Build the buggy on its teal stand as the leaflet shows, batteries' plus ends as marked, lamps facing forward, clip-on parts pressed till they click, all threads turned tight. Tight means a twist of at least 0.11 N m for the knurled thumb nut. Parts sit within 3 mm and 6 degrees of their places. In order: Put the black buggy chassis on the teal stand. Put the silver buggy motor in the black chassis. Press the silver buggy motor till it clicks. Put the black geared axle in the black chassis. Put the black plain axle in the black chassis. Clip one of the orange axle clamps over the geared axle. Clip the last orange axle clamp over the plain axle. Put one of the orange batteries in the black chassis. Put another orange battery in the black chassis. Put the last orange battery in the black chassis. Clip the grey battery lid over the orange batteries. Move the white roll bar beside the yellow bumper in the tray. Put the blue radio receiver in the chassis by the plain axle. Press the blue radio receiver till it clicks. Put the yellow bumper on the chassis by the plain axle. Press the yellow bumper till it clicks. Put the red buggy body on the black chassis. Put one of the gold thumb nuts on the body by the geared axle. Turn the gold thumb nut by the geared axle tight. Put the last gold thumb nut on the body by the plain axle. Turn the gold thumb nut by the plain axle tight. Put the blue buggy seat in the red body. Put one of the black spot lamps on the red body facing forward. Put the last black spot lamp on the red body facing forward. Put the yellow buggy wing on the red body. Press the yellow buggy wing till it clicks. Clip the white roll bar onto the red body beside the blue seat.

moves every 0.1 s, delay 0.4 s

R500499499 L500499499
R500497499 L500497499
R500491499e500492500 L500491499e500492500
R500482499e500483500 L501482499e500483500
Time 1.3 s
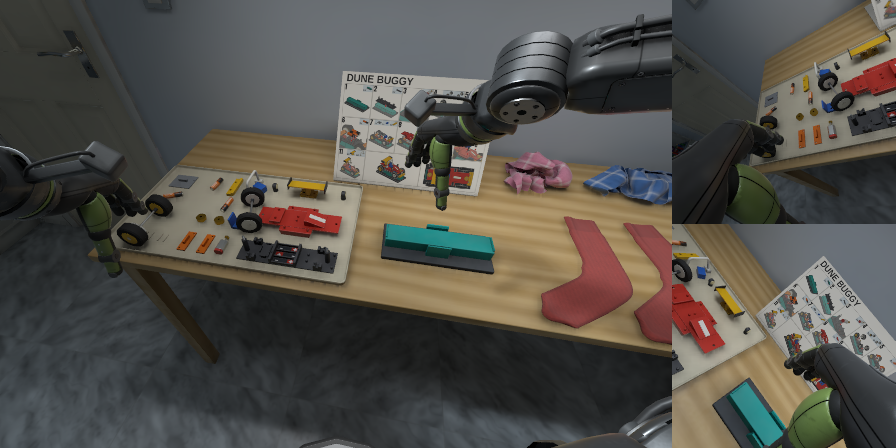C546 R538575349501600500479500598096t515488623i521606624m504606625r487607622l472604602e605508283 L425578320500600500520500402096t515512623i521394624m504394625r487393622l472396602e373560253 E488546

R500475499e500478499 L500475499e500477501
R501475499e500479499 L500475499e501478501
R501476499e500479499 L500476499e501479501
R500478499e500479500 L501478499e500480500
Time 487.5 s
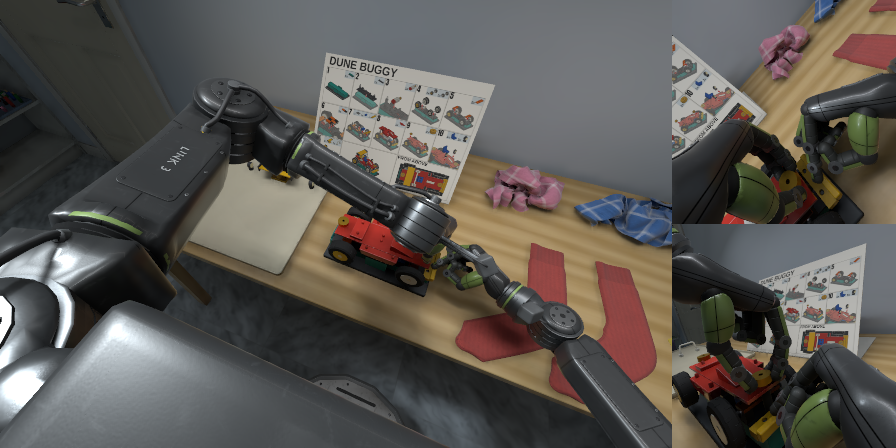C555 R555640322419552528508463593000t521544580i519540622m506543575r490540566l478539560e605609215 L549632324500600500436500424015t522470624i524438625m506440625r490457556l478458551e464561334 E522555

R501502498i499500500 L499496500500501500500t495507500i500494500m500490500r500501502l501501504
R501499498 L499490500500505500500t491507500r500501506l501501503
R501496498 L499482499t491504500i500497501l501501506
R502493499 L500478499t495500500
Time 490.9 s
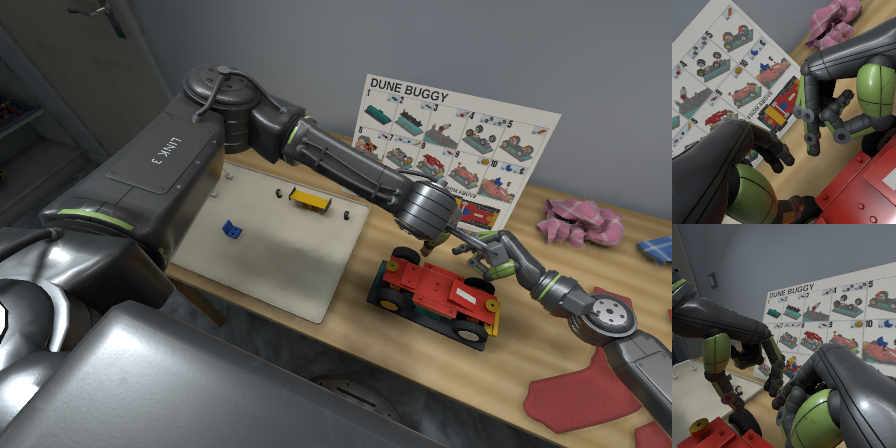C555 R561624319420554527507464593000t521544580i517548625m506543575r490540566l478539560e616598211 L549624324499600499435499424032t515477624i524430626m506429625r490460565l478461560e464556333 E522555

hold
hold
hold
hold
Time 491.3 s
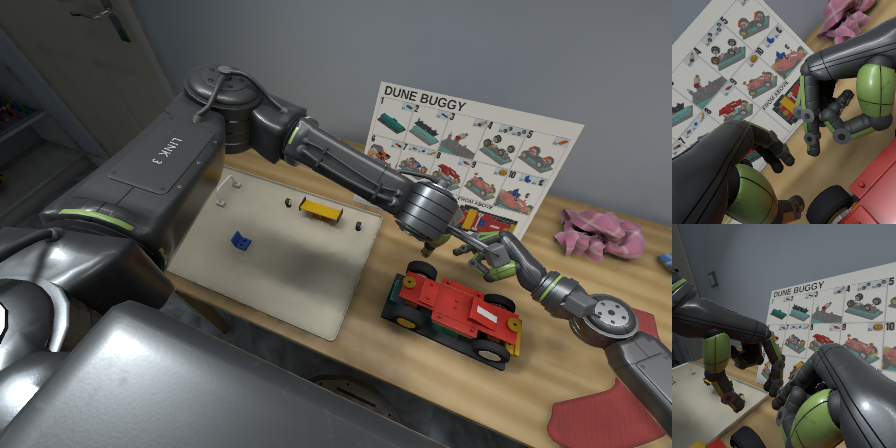C555 R561624319420554527507464593000t521544580i517548625m506543575r490540566l478539560e616598210 L549624323499600500435499424032t515477624i524430626m506429625r490460565l478461560e464556333 E522555

hold
hold
hold
R499499499 L487497501500504500500t500495500i500506500m500504501
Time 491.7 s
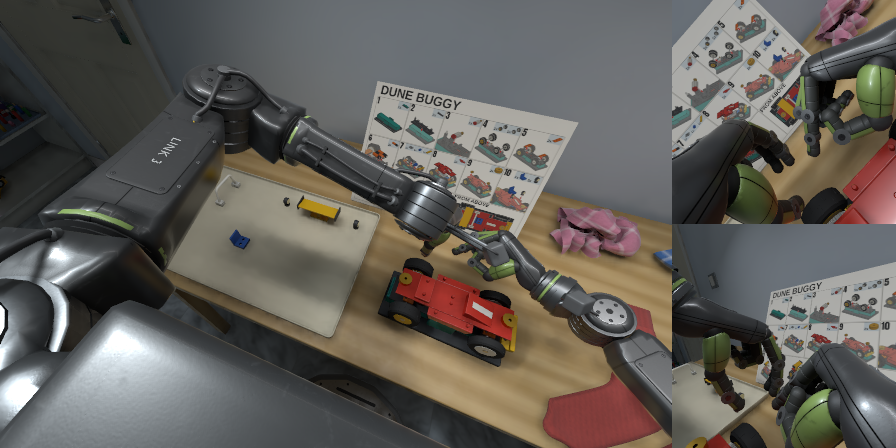C555 R560624320420553527507464593000t521544580i517548625m506543575r490540566l478539560e615598212 L548624324499600500435499424032t515477624i524430626m506429625r490460565l478461560e463556334 E522555

R500498499500499499500 L472495505501509499500
R505496496500497495500 L458497508501513499500t500495500m500504500
R512493492500494490500 L450500509501516499500i500503499e438491499
R517494488500492487500 L446502509501517499500t501490497i499506498m500505498r500500499l501500498e435489493
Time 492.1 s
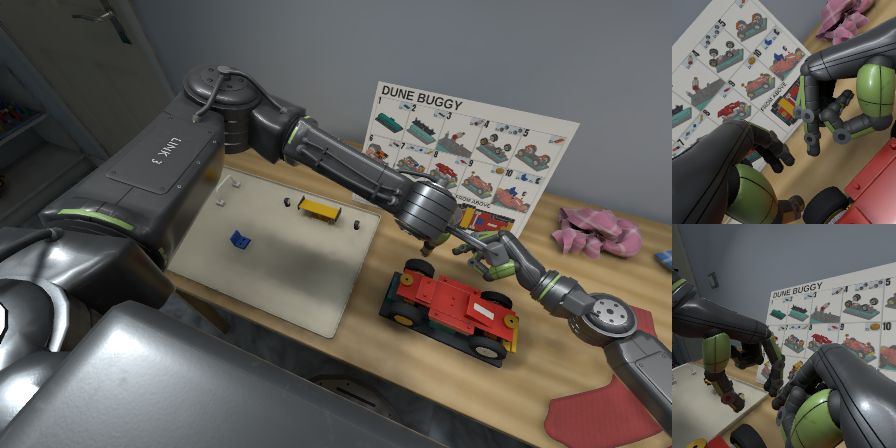C555 R560624319420553527508464593000t521544580i517548625m506543575r490540566l478539560e615598212 L546624324499600500434499425031t515476624i524431626m506430625r490460565l478461560e460556334 E522555

R520497487501491485500 L447503508501517498500t500496499i499502499m500502499r499500500l501500500e434489487
R521499486501490485500 L447503508500517498500t501490497i499505499m500505498r500500498l500500498e435491481
R521499486502490485500 L447504509500517499500t501487496i499506498m499507498r500500497l500500497e441488476
R520500487502491486500 L448504509500517499500l501500497
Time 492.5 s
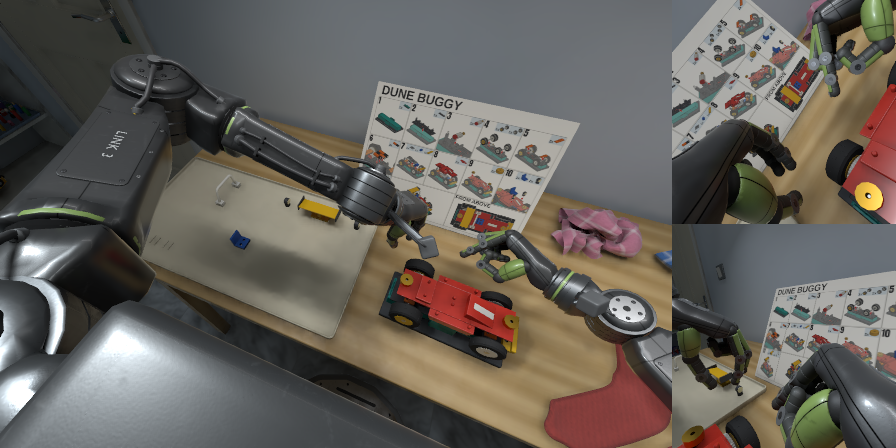C555 R567622315427565520493464593000t521544580i517548625m506543575r490540566l478539560e620592211 L525624329501600502417502444015t516468623i523439624m506436624r490460565l479461559e436553333 E522555

R519500488503492487500 L451503508500516499500t499509503i501494502m500497502r500500502l500500502e458487474
R517501489503492488500 L457502507500514499500r500500502l500500502e466490476
R514501490503493490500 L464503506500513499500i501493502e474492480
R513500490503494491500 L467503506501512499500r500500502l500500501e478499481
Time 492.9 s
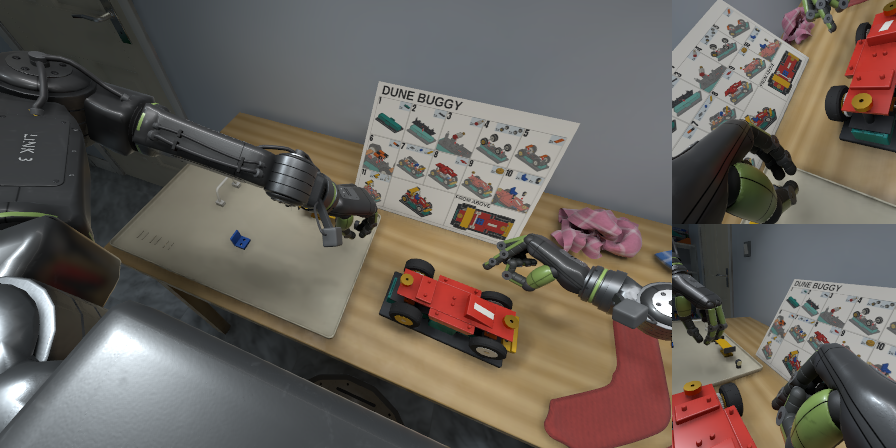C555 R576623310438578514475464590000t521544580i517548625m506543575r490540566l478539560e623586209 L505626333503600502407504463000t517456620i522444623m506442622r490460562l479461557e410548324 E522555

R513500490503494491500 L466502506501511500500e477507479
R514500490503493490500 L464503506500512500500t500501500m500499500e474515476
R514501489504493490500e501497500 L462504506500513499500e478518476
R516501488505493489500e503491493 L456504507500515499500
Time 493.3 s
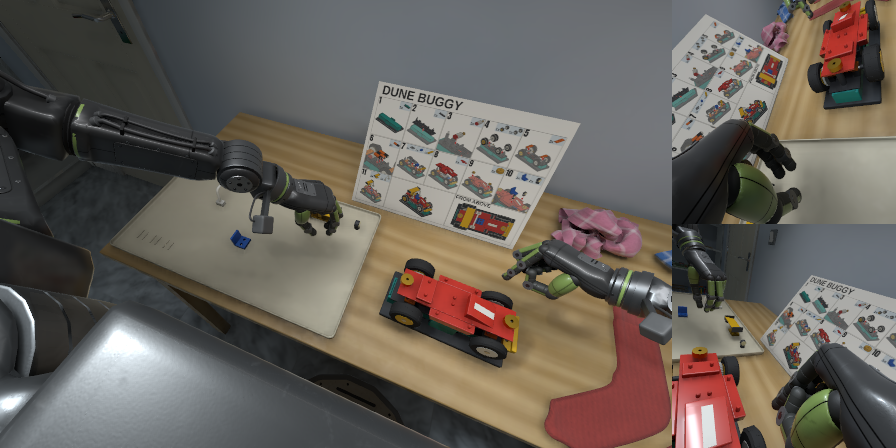C555 R583624306450586512460465585000t521544580i517548625m506543575r490540566l478539560e625582207 L489627336506600501402506482018t515470624i524436625m506436625r490460565l479461559e397545314 E522555

R519502486506492488500 L451504508500517499500
R520502485507491487500 L448504509500518498500
R521503484508490487500 L448504509500518498500
R521503484508490488500 L450505509500518499500
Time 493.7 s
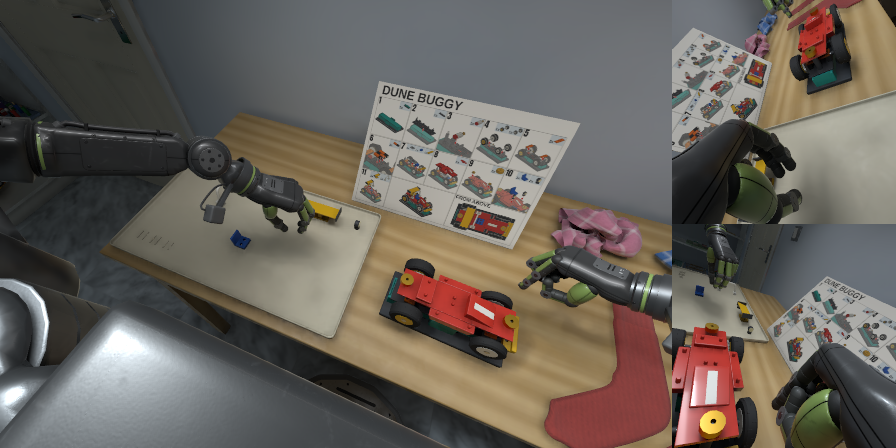C555 R591625301465593513445468577000t521544580i517548625m506543575r490540566l478539560e626579204 L469629340507600500400507503020t515470624i524436625m506436625r490460566l478461559e388551304 E522555

R521504484508491488500 L454506508500516499500
R521505485509491488500 L464508506499513500500
R520506485510491489500 L476510504500509500500
R514504489507493493500 L488508501
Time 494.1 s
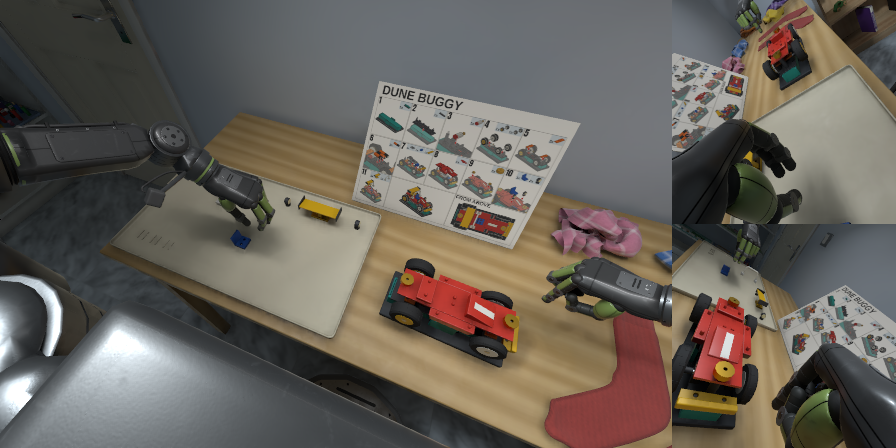C555 R600626296478596519431471566000t521544580i517548625m506543575r490540566l478539560e627574200 L450631344510600498404510525020t515470624i524436625m506435625r490460566l478461559e385553299 E522555

hold
L500500499500501501500
hold
L500500500
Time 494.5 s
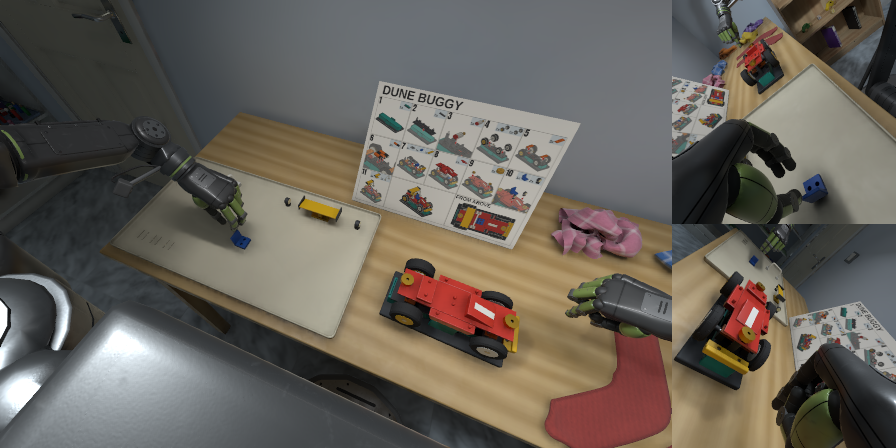C555 R608629290489595529419474553000t521544580i517548625m506543575r490540566l478539560e627570195 L439635346511599496408511538020t515470624i524436625m506435625r490460566l478461559e386554301 E522555

L500506500
L501514499
L502518499499499500500
L502519500
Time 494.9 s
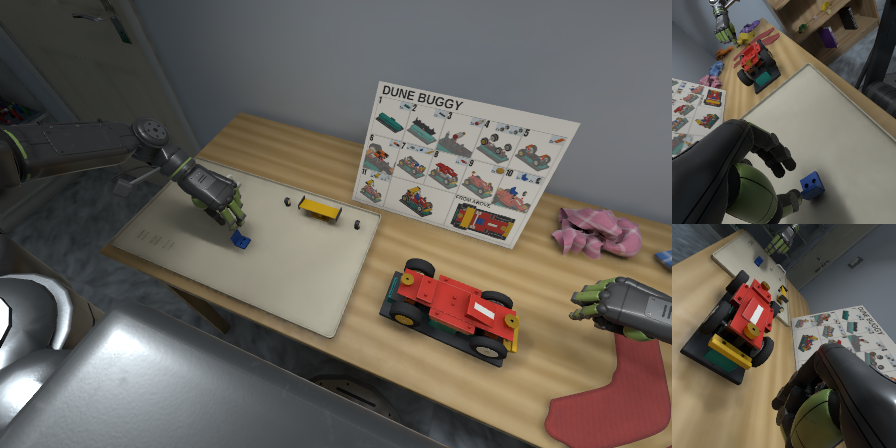C555 R608629290489595529419475553000t521544580i517548625m506543575r490540566l478539560e627570195 L439635346510599496408511539020t515470624i524436625m506435625r490460566l478461559e386554301 E522555

L501516500
L501511500e505502506
L500507499e504500505
L500506499
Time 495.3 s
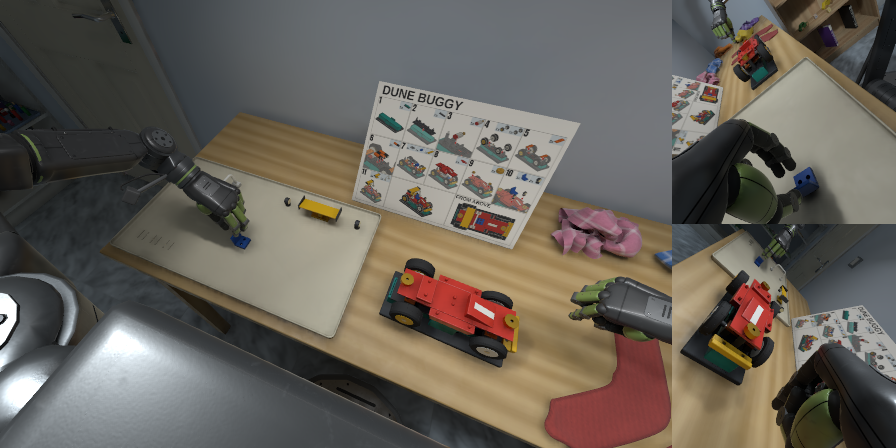C555 R608629290489595529419475553000t521544580i517548625m506543575r490540566l478539560e627570195 L440644346510599495408511538020t515470624i524436625m506435625r490460566l478461559e388556304 E522555

L500505499
L500502499
hold
Lt500497500i500503500m500503500
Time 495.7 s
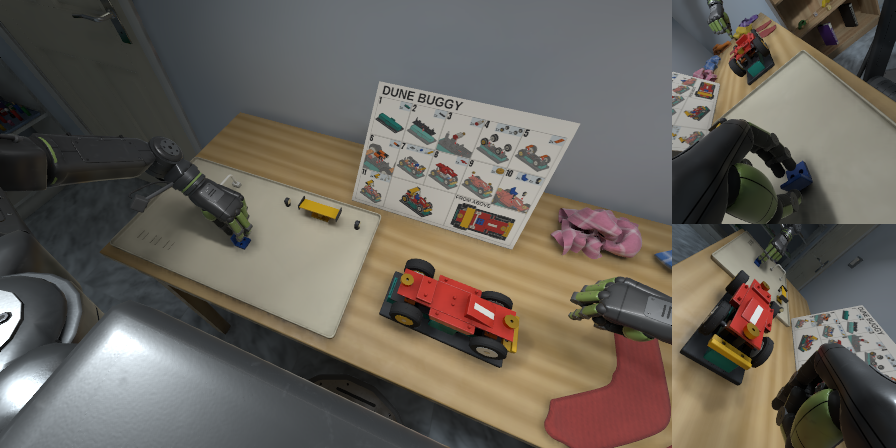C555 R608629290489595529419475553000t521544580i517548625m506543575r490540566l478539560e627570195 L440647346510599495408511538020t515470624i524436625m506435625r490460566l478461559e390557306 E522555

Lt500495500i500505500m500505500
hold
Lt500496500i500505500m500505500
Lt500496500i500505500m500505500
Lt500496500i500505500m500505500
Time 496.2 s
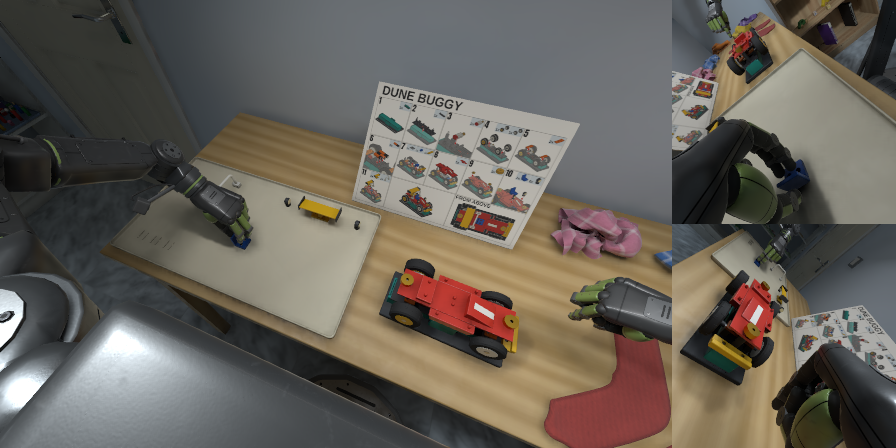C555 R608629290489595529419475553000t521544580i517548625m506543575r490540566l478539560e627570195 L440648346510599495408511538015t515468624i524438625m506438625r490460566l478461559e391558307 E522555

Lt500496500i500505500m500505500
Lt500496500i500506500m500505500
Lt500498499i500502499m500501499
Lt500493497i499503498m500502498r500500498l500500499
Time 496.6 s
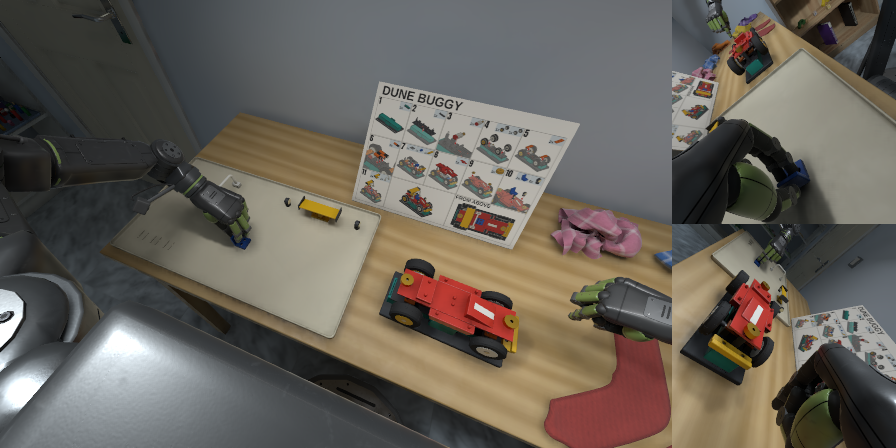C555 R608629290489595529419475553000t521544580i517548625m506543575r490540566l478539560e627570195 L440648346510599495408511538004t515463624i524444626m506444625r490460566l478461559e391558307 E522555

Lt501488495i498503497m500503497r500500497l501500497
Lt501487496i499504498m499505498
Lt501489497i499505498r500500497
L500496499t501490497r500500497l501499498
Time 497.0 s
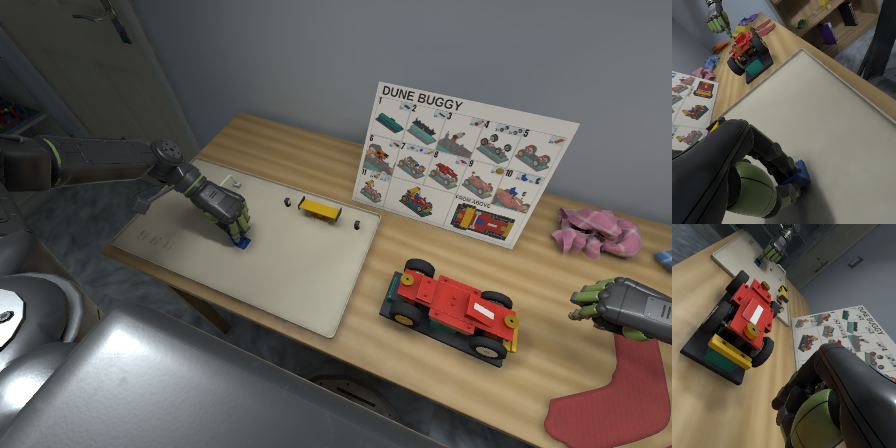C555 R608629290489595529419475553000t521544580i517548625m506543575r490540566l478539560e627570195 L440648346510599495408511538002t515463625i524446626m506445625r490460566l478461559e390558307 E522555

L500493499l501500498
L500489499m500505497r500500497l500500498
L500485499l500500498
L499480499r499500497l500500498
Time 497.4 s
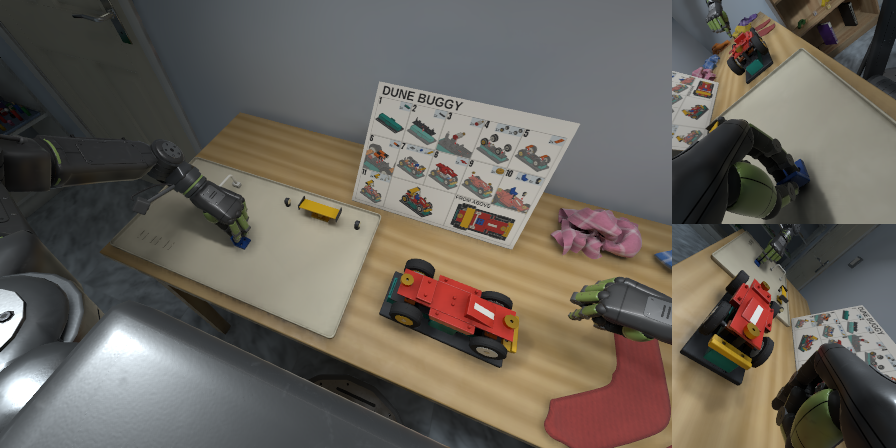C555 R608629290489595529419475553000t521544580i517548625m506543575r490540566l478539560e627570195 L440648346510599495408511538001t515461624i524445625m506445625r490460562l479461556e390557306 E522555

L500476499
L500483499i498506498r500499498l500499498
L500493499
L500498499
